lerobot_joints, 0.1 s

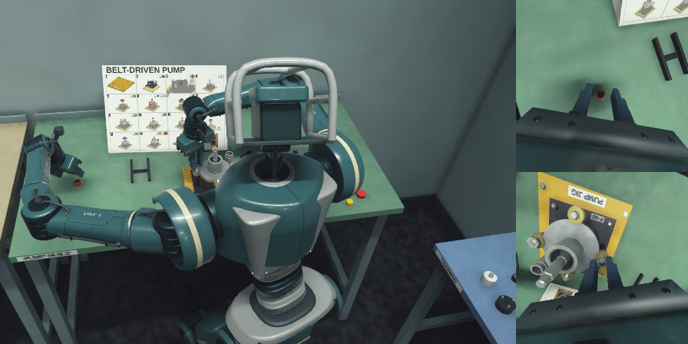R joints 99 16 -98 98 -83 84 -109, 419 -5 110, 0 0 -100, -17 99 0, 16. L joints 79 50 -85 63 -75 61 -43, 623 326 55, 33 -38 -86, -76 -65 0, 34. Torso joints 350. Base. Camera -550 465 1082, 59 -44 -68, -54 -84 7
{"right_j1.pos": 98.7, "right_j2.pos": 16.1, "right_j3.pos": -97.7, "right_j4.pos": 97.7, "right_j5.pos": -82.5, "right_j6.pos": 83.6, "right_j7.pos": -109.1, "right_grip.pos": 15, "left_j1.pos": 79.3, "left_j2.pos": 50.2, "left_j3.pos": -84.8, "left_j4.pos": 63.4, "left_j5.pos": -74.7, "left_j6.pos": 60.7, "left_j7.pos": -42.9, "left_grip.pos": 31, "t1.pos": 350.5, "forward.pos": 0.0, "left.pos": 0.0, "turn_left.pos": 0.0}

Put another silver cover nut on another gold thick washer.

{"right_j1.pos": 98.2, "right_j2.pos": 16.1, "right_j3.pos": -98.1, "right_j4.pos": 97.7, "right_j5.pos": -83.0, "right_j6.pos": 83.2, "right_j7.pos": -109.1, "right_grip.pos": 8, "left_j1.pos": 79.3, "left_j2.pos": 50.1, "left_j3.pos": -84.8, "left_j4.pos": 63.3, "left_j5.pos": -74.7, "left_j6.pos": 60.7, "left_j7.pos": -42.9, "left_grip.pos": 31, "t1.pos": 350.5, "forward.pos": 0.0, "left.pos": 0.0, "turn_left.pos": 0.0}
